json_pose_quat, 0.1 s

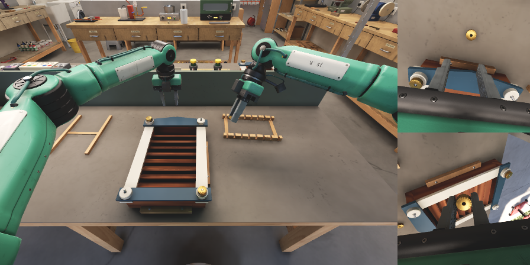R 572 -115 193, -38 39 -84, -92 -8 38, 24. L 756 127 128, 0 0 -100, 4 -100 0, 44. Base. Head 0 44. Camera 139 0 542, 72 0 -70, 0 -100 0
{"right": {"position": [0.572, -0.115, 0.193], "rotation": [0.004, -0.676, 0.680, 0.285], "gripper": 0.024}, "left": {"position": [0.756, 0.127, 0.128], "rotation": [0.002, 1.000, 0.021, 0.001], "gripper": 0.044}, "base": [0.000, 0.000, 0.000], "head": [0.002, 0.766]}

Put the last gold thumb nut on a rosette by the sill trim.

{"right": {"position": [0.574, -0.129, 0.178], "rotation": [0.001, -0.761, 0.624, 0.177], "gripper": 0.000}, "left": {"position": [0.785, 0.105, 0.105], "rotation": [0.001, 0.988, 0.156, 0.005]}}
